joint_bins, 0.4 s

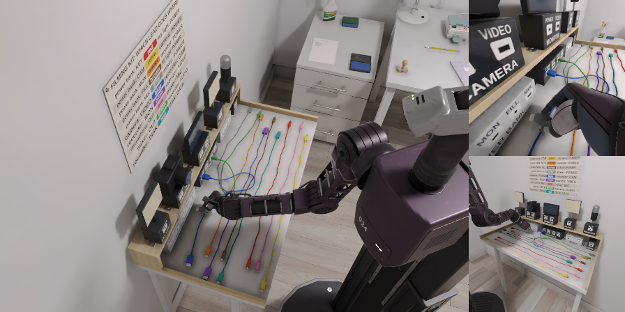R joints -3 11 18 83 -28 -64 130, 384 -444 827, 59 -20 -78, -52 -84 -18, 5, tips 7 26 104, 13 49 106, 5 38 53, -8 36 47, -18 35 43. Torso joints 823. Base. Camera 555 289 2048, -22 -58 -78, -93 36 0

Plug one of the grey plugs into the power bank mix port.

106 159 97 131 157 186 91 0 127 131 127 129 125 127 128 128 128 128 128 128 128 128 128 128 128 128 128
